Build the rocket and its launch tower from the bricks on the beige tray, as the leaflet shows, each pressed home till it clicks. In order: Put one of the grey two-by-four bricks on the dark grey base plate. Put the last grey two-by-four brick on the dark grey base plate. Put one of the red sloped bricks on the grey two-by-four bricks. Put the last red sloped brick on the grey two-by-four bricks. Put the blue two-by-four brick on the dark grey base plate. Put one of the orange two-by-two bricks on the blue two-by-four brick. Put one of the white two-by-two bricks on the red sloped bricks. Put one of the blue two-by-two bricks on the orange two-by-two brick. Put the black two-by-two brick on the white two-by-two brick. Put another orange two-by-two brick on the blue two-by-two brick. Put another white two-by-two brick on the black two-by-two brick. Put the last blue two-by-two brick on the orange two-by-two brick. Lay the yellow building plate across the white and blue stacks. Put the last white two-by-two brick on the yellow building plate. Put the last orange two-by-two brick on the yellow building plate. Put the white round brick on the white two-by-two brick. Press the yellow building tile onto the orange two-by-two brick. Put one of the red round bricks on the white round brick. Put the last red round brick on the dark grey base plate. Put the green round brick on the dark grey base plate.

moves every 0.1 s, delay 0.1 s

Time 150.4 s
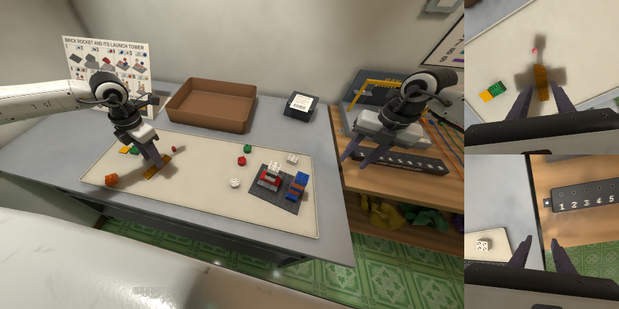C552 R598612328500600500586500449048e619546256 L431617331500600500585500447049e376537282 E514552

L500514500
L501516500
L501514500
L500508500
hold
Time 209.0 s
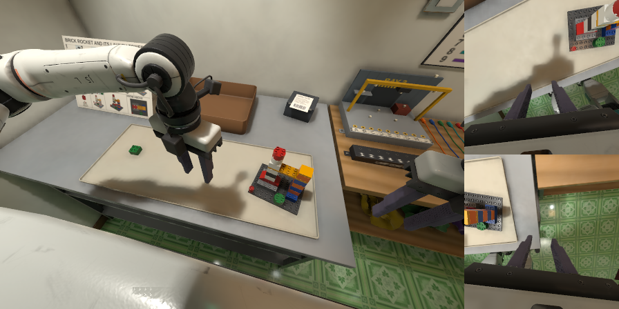C552 R586593277500600500589500454048e634534220 L478593304500600500589500454051e403534307 E514552

done
